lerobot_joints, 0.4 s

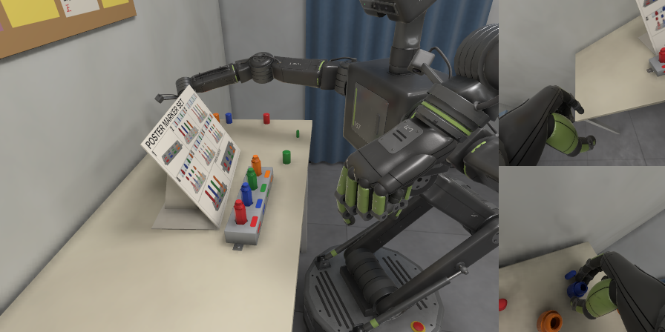R joints 95 44 -115 41 71 -73 86, 596 -575 27, 0 0 -100, 13 -99 0, 27, tips 15 26 125, 23 69 125, 6 67 125, -10 40 66, -21 39 60. L joints 130 88 -80 108 98 -102 17, 341 430 301, 0 0 -100, -100 9 0, 27, tips 15 -17 125, 15 -75 125, 6 -44 74, -10 -41 66, -21 -39 59. Torso joints 278. Base. Camera 544 728 599, -13 -84 -53, -98 20 -8
{"right_j1.pos": 95.5, "right_j2.pos": 44.0, "right_j3.pos": -114.8, "right_j4.pos": 40.9, "right_j5.pos": 71.2, "right_j6.pos": -73.5, "right_j7.pos": 85.6, "right_grip.pos": 28, "right_thumb_x.pos": 15.1, "right_thumb_y.pos": 25.6, "right_thumb_z.pos": 124.6, "right_index_x.pos": 23.4, "right_index_y.pos": 68.6, "right_index_z.pos": 125.1, "right_middle_x.pos": 6.3, "right_middle_y.pos": 66.6, "right_middle_z.pos": 125.5, "right_ring_x.pos": -9.7, "right_ring_y.pos": 40.4, "right_ring_z.pos": 66.3, "right_little_x.pos": -20.8, "right_little_y.pos": 39.4, "right_little_z.pos": 59.7, "left_j1.pos": 130.4, "left_j2.pos": 88.2, "left_j3.pos": -79.5, "left_j4.pos": 108.3, "left_j5.pos": 97.6, "left_j6.pos": -102.3, "left_j7.pos": 17.4, "left_grip.pos": 28, "left_thumb_x.pos": 15.2, "left_thumb_y.pos": -17.3, "left_thumb_z.pos": 124.9, "left_index_x.pos": 15.4, "left_index_y.pos": -75.4, "left_index_z.pos": 125.5, "left_middle_x.pos": 6.1, "left_middle_y.pos": -43.9, "left_middle_z.pos": 74.2, "left_ring_x.pos": -9.9, "left_ring_y.pos": -40.6, "left_ring_z.pos": 65.7, "left_little_x.pos": -21.1, "left_little_y.pos": -38.9, "left_little_z.pos": 59.3, "t1.pos": 277.8, "forward.pos": 0.0, "left.pos": 0.0, "turn_left.pos": 0.0}

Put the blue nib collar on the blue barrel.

{"right_j1.pos": 94.5, "right_j2.pos": 44.0, "right_j3.pos": -114.6, "right_j4.pos": 40.8, "right_j5.pos": 71.0, "right_j6.pos": -72.8, "right_j7.pos": 86.2, "right_grip.pos": 9, "right_thumb_x.pos": 15.1, "right_thumb_y.pos": 26.6, "right_thumb_z.pos": 123.6, "right_index_x.pos": 23.4, "right_index_y.pos": 62.5, "right_index_z.pos": 125.2, "right_middle_x.pos": 6.3, "right_middle_y.pos": 64.5, "right_middle_z.pos": 125.6, "right_ring_x.pos": -9.8, "right_ring_y.pos": 40.4, "right_ring_z.pos": 66.5, "right_little_x.pos": -20.8, "right_little_y.pos": 39.6, "right_little_z.pos": 59.6, "left_j1.pos": 130.4, "left_j2.pos": 88.2, "left_j3.pos": -79.5, "left_j4.pos": 108.3, "left_j5.pos": 97.6, "left_j6.pos": -102.3, "left_j7.pos": 17.4, "left_grip.pos": 28, "left_thumb_x.pos": 15.3, "left_thumb_y.pos": -17.4, "left_thumb_z.pos": 124.9, "left_index_x.pos": 15.3, "left_index_y.pos": -76.0, "left_index_z.pos": 125.4, "left_middle_x.pos": 6.0, "left_middle_y.pos": -44.0, "left_middle_z.pos": 74.4, "left_ring_x.pos": -10.1, "left_ring_y.pos": -40.6, "left_ring_z.pos": 65.4, "left_little_x.pos": -20.8, "left_little_y.pos": -38.8, "left_little_z.pos": 59.4, "t1.pos": 277.9, "forward.pos": 0.1, "left.pos": 0.0, "turn_left.pos": 0.0}
